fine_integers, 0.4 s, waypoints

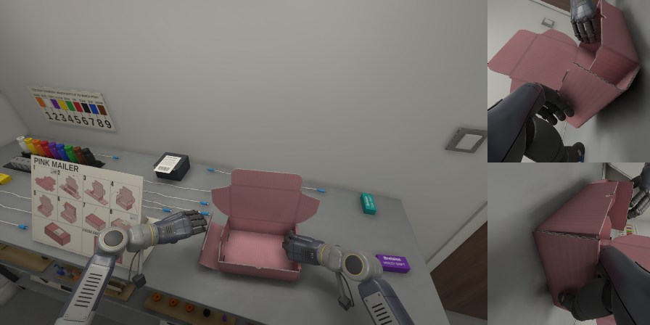R 532 -106 881, 74 3 -67, -10 99 -6, 3, tips 16 40 124, 21 58 125, 4 57 125, -13 55 121, -28 55 109. L 513 224 927, 62 -18 -76, -22 89 -39, 41, tips 15 -21 124, 21 -75 125, 4 -78 125, -12 -77 121, -28 -79 110. Base. Head 7 38. Camera 119 12 1533, 78 10 -61, 13 -99 0
53175,-10631,88114,-1414,23018,-171,319,1576,3953,12376,2080,5833,12451,448,5710,12500,-1268,5522,12126,-2768,5481,10855,51338,22385,92711,-4543,24445,-4127,4063,1541,-2057,12403,2097,-7473,12504,393,-7767,12501,-1198,-7727,12141,-2792,-7930,10956,0,0,0,1298,6603

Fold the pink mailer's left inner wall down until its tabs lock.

53179,-10634,88117,-1400,23001,-132,0,1686,7255,10673,1984,3934,11647,438,4783,12036,-1183,4935,11862,-2668,5380,10855,51602,18134,92178,-5242,23193,-7638,4488,1538,-1700,12412,2096,-7653,12505,393,-7667,12501,-1202,-7707,12138,-2785,-7913,10957,-1,1,0,1298,6603
